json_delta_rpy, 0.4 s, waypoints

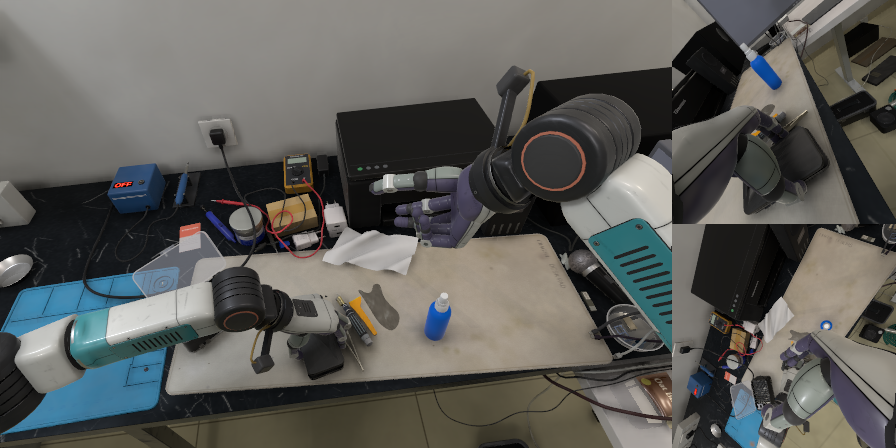R 497 -310 341, 40 85 -34, 21 -45 -87, 69, tips 15 6 122, 24 89 123, 6 89 123, -8 31 79, -18 32 70. L 467 -186 24, -3 1 -100, -24 97 2, 65, tips 14 -6 122, 24 -85 123, 6 -86 123, -8 -29 64, -17 -31 56. Camera 155 -217 687, 68 -3 -74, -11 -99 -5

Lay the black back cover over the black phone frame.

{"right": {"position": {"x": -0.1, "y": 1.0, "z": -0.4}, "thumb": {"thumb_x": 0.1, "thumb_y": 0.3, "thumb_z": 0.0}, "index": {"index_x": 0.1, "index_y": -0.3, "index_z": -0.3}, "middle": {"middle_x": -0.1, "middle_y": -0.2, "middle_z": 0.0}, "ring": {"ring_x": -0.1, "ring_y": -0.6, "ring_z": -1.2}, "little": {"little_x": 0.2, "little_y": 0.4, "little_z": 0.6}}, "left": {"position": {"x": -1.9, "y": 2.4, "z": -2.8}, "grip": 0.54, "thumb": {"thumb_x": 0.6, "thumb_y": -15.9, "thumb_z": -1.9}, "index": {"index_x": -0.7, "index_y": 10.5, "index_z": 0.1}, "middle": {"middle_x": 0.3, "middle_y": 9.5, "middle_z": -1.2}, "ring": {"ring_x": -0.2, "ring_y": -0.3, "ring_z": -1.0}, "little": {"little_x": 0.4, "little_y": 0.0, "little_z": 0.6}}}
